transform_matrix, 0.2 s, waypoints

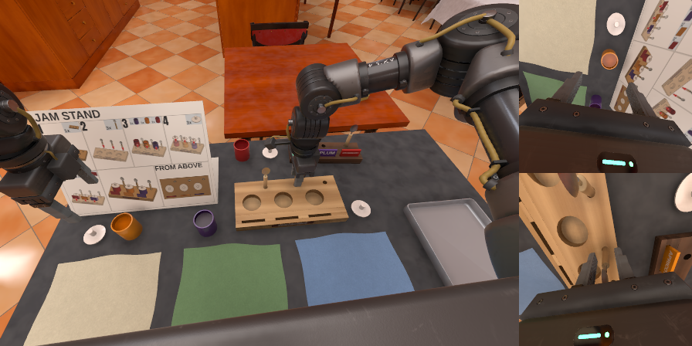R 489 -165 64, 0 0 -100, 100 -2 0, 32. L 390 320 211, 1 0 -100, 100 -3 1, 80. Base. Head -7 53. Camera 124 -9 586, 60 -7 -80, -12 -99 0
right matrix: 0.024 1.000 -0.003 0.489 1.000 -0.024 0.000 -0.165 0.000 -0.003 -1.000 0.064; gripper: 0.032
left matrix: 0.026 1.000 0.006 0.390 1.000 -0.026 -0.004 0.320 -0.004 0.006 -1.000 0.211; gripper: 0.080
base: 0.000 0.000 0.000
head: -0.121 0.919

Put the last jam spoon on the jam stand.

right matrix: 0.024 1.000 -0.004 0.489 1.000 -0.024 0.001 -0.165 0.001 -0.004 -1.000 0.064
left matrix: 0.026 1.000 0.007 0.390 1.000 -0.026 -0.004 0.320 -0.004 0.007 -1.000 0.212
